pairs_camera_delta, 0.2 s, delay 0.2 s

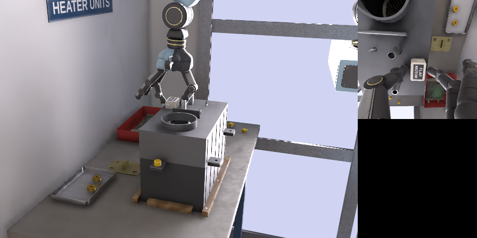R -20 -67 1271, -6 93 36, -95 -16 25, 48, tips 0 -36 175, 30 113 166, 0 35 178, -30 111 168. Base. Camera 651, 2 -94 -35

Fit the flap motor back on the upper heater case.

position x=-2 y=-18 z=-5 rotation rx=+0.2 ry=+0.5 rz=-1.3 grip=+1 thumb thumb_x=+0 thumb_y=-1 thumb_z=+0 index index_x=+0 index_y=+11 index_z=-9 middle middle_x=+0 middle_y=+0 middle_z=+0 ring ring_x=+0 ring_y=+13 ring_z=-10 | base forward=+0 left=+0 turn_left=+0.0
